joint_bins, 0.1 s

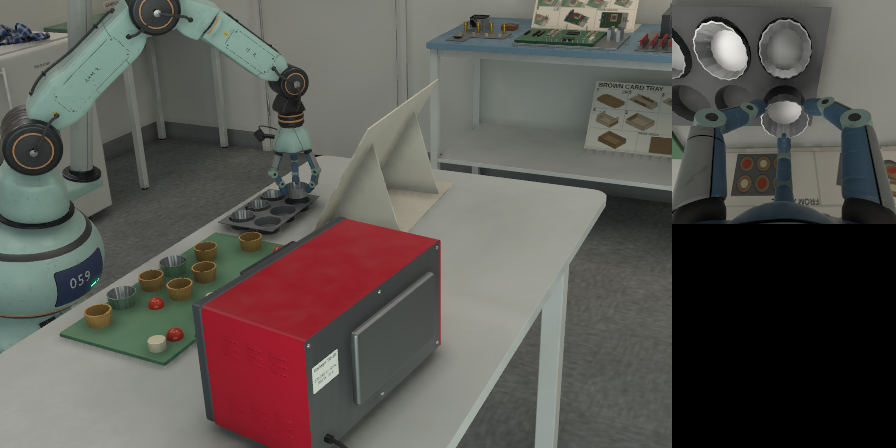R joints -47 34 90 -11 49 -6, 356 401 809, 0 0 -100, 51 86 0, 49, tips 0 -31 146, 29 17 146, -28 16 146. Torso joints 162. Base. Camera 1295 -1247 1520, -42 82 -40, 90 43 -5

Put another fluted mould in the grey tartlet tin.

128 130 128 128 125 128 60 128 127 128 129 128 128 127 128 128 128 128 128 128
